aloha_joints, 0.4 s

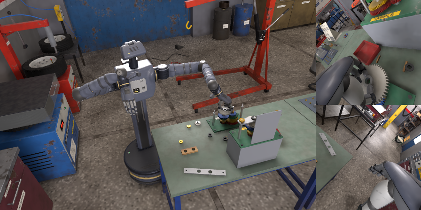R joints 116 39 -77 108 -96 99 -112, 493 -127 411, 0 0 -100, 100 0 0, 96, tips 15 -12 123, 21 106 124, 4 106 125, -13 107 122, -28 104 102. L joints 89 80 -87 100 56 -79 70, 526 529 182, 0 0 -100, -68 -74 0, 12, tips 17 -27 108, 18 -64 109, 7 -45 63, -10 -42 56, -22 -42 51. Torso joints 715. Base. Camera 1597 -272 1230, -77 21 -60, 33 94 -9
[1.562, 1.400, -1.522, 1.746, 0.972, -1.370, 1.222, 0.13, 0.017, -0.027, 0.108, 0.018, -0.064, 0.109, 0.007, -0.045, 0.063, -0.010, -0.042, 0.056, -0.022, -0.042, 0.051, 2.032, 0.685, -1.337, 1.889, -1.668, 1.724, -1.961, 1.00, 0.015, -0.012, 0.123, 0.021, 0.106, 0.124, 0.004, 0.106, 0.125, -0.013, 0.107, 0.122, -0.028, 0.104, 0.102, 0.715, 0.000, 0.000, 0.000]

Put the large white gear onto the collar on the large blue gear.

[1.540, 1.541, -1.510, 1.829, 0.987, -1.332, 1.177, 0.00, 0.020, -0.052, 0.094, 0.023, -0.042, 0.094, 0.007, -0.045, 0.063, -0.010, -0.042, 0.056, -0.021, -0.042, 0.051, 2.031, 0.688, -1.338, 1.890, -1.670, 1.723, -1.963, 1.00, 0.015, -0.012, 0.123, 0.021, 0.106, 0.124, 0.004, 0.106, 0.125, -0.013, 0.107, 0.122, -0.028, 0.104, 0.102, 0.715, 0.000, 0.000, 0.000]
